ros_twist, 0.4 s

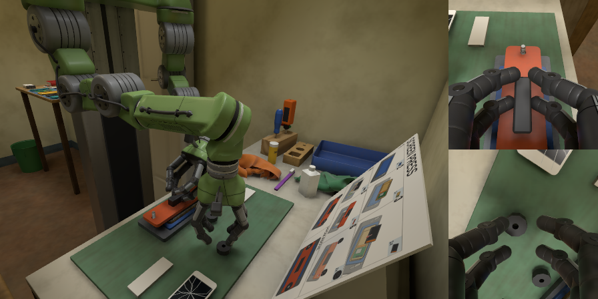R 626 -153 61, 0 0 -100, -81 -58 0, 28, tips 18 -22 147, 18 22 147, -18 22 147, -18 -22 147. L 464 -134 82, 5 -78 -63, -100 -6 0, 7, tips 18 12 145, 18 -11 144, -18 -16 146, -18 16 146. Base. Camera 875 -461 430, -57 71 -40, 77 64 4

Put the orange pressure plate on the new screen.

right_twist: {linear: {x: 0.000, y: 0.000, z: 0.000}, angular: {x: 0.00, y: 0.00, z: 0.00}}
right_gripper: {position: 0.028}
right_thumb: {thumb_x: 0.000, thumb_y: 0.000, thumb_z: 0.000}
right_index: {index_x: 0.000, index_y: 0.000, index_z: 0.000}
right_middle: {middle_x: 0.000, middle_y: 0.000, middle_z: 0.000}
right_ring: {ring_x: 0.000, ring_y: 0.000, ring_z: 0.000}
left_twist: {linear: {x: -0.001, y: -0.001, z: -0.008}, angular: {x: 0.00, y: 0.00, z: 0.00}}
left_gripper: {position: 0.001}
left_thumb: {thumb_x: 0.000, thumb_y: 0.013, thumb_z: 0.004}
left_index: {index_x: 0.000, index_y: -0.019, index_z: 0.009}
left_middle: {middle_x: 0.000, middle_y: -0.018, middle_z: 0.009}
left_ring: {ring_x: 0.000, ring_y: 0.018, ring_z: 0.009}
cmd_vel: {linear: {x: 0.000, y: 0.000}, angular: {z: 0.000}}
